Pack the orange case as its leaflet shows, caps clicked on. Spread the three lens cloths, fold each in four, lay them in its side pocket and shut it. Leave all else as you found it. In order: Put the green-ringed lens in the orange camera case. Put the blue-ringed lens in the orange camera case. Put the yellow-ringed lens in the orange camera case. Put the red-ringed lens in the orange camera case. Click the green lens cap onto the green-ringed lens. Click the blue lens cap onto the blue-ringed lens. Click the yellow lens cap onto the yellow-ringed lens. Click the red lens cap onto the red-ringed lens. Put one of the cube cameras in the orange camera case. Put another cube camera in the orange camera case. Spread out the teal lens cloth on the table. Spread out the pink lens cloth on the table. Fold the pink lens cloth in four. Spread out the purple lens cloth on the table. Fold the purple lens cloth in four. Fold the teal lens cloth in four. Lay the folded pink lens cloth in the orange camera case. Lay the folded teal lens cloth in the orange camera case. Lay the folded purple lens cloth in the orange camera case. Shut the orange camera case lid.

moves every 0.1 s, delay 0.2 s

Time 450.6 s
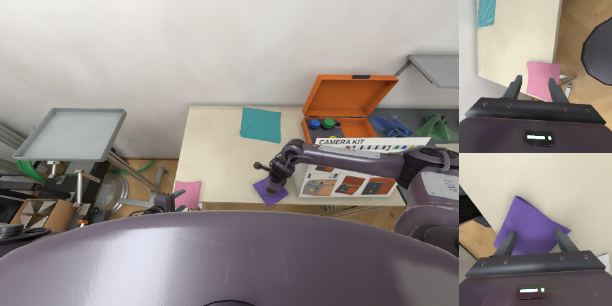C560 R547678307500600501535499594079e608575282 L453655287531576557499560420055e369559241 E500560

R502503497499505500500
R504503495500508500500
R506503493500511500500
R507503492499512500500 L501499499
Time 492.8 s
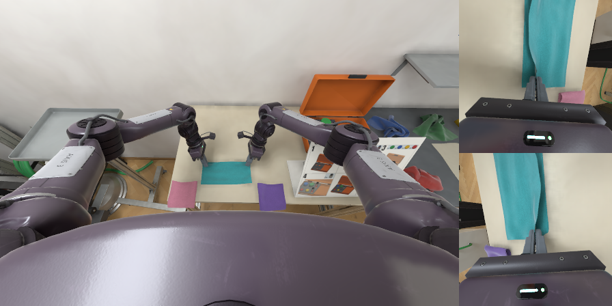C561 R521675333473590465501537593002e574579301 L469676333526590464498464407002e419575302 E500560

hold
L500499498499500500500
hold
hold
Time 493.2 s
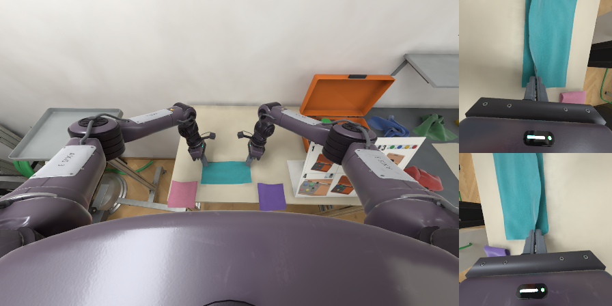C561 R521675333473590465501537593002e573579301 L470676333526590464498463407002e420575302 E500560

hold
hold
R501499498
hold
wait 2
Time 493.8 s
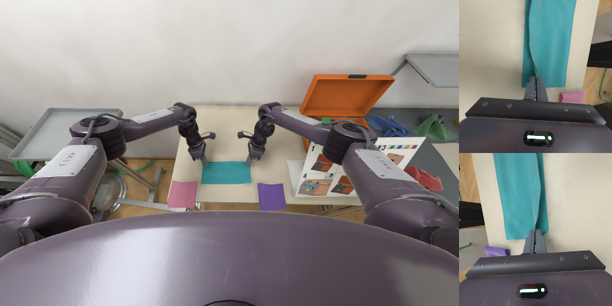C561 R521675333473590465501537593002e573579301 L470676333526590464498463407002e420575302 E500560

R500497498500500500510 L500497498500499500510
R500495498500500500518 L500496498500499500518
R500495499e497494504 L499496498
R500496500500500500519e496492505 L500496499500500500520
R501495502501500499500e497492504 L500494502502500500500
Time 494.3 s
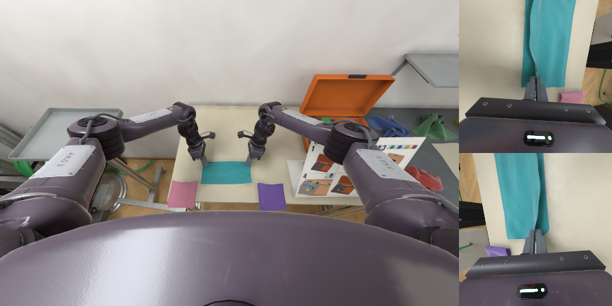C561 R521674333473590465501537593017e574578301 L469675333527590464499463407002e419574302 E500560

R501493505504500500500e503493502 L500493505504500500500
R500492507508500500500e512491500 L500492508508500500500
R500490509512500500500 L501489509512500500500
R501486510514500500500 L500485510514500500500
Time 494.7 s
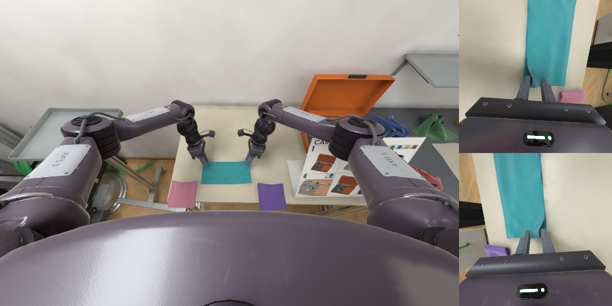C561 R521672336473592470501531595022e578574302 L470673335526592470499469405022e415573301 E500560

R500482509516500500500 L499482510516500500500
R500480506518500500500 L500480506517500500500
R500479503517500500533 L500480502517499500540
R501485497511500500500 L501487499510498501540
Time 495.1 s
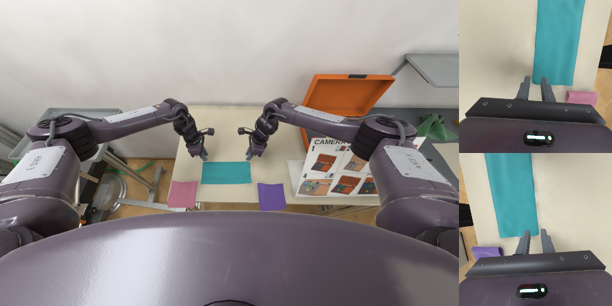C561 R521665340474596493501507600022e591571297 L469665340526596493499493400022e403569296 E500560

R501493492505501500500 L502496497503496502540
R503496486503500501500 L504500496499492505540
R504494481504500501500 L505501493497488507540
R505492476504500501500 L505500491497486508540
